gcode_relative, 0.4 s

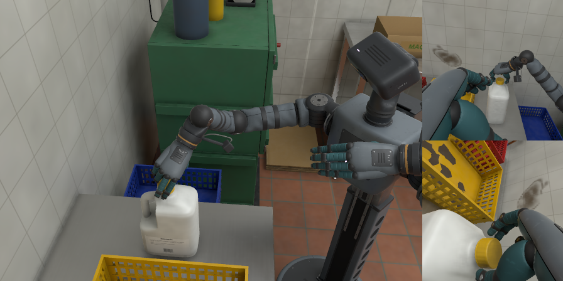R 596 -276 266, 21 -36 -91, 87 50 0, 54, tips 15 12 125, 24 82 126, 7 82 125, -10 41 66, -21 39 60. L 343 60 472, -15 -73 -66, -87 41 -26, 96, tips 15 12 123, 21 -106 124, 4 -106 125, -13 -107 122, -28 -104 102. Camera 976 388 1073, -48 -59 -65, -77 64 -1

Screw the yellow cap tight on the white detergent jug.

T1 G91 G1 X-1.1 Y-1.0 Z-0.2 A0.3 B0.3 C27.0 S44.8
T1 M100 (thumb) 0.2 6.9 0.0
T1 M100 (index) 0.0 -7.5 0.0
T1 M100 (middle) -1.0 -8.7 0.0
T2 G91 G1 X0.2 Y-0.3 Z0.0
